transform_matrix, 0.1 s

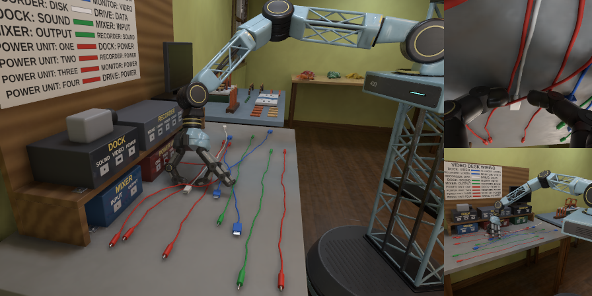R 840 117 8, 4 40 -91, -95 29 9, 24, tips 0 -25 158, 30 125 157, 0 23 160, -30 123 159. Camera 847 884 421, -12 -93 -35, -99 12 2
matrix: -0.304 -0.952 0.036 0.840 -0.867 0.292 0.403 0.117 -0.394 0.091 -0.915 0.008; gripper: 0.024; thumb: 0.000 -0.025 0.158; index: 0.030 0.125 0.157; middle: 0.000 0.023 0.160; ring: -0.030 0.123 0.159

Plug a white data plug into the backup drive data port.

matrix: -0.304 -0.952 0.039 0.840 -0.866 0.293 0.404 0.117 -0.396 0.089 -0.914 0.008; ring: -0.030 0.125 0.157
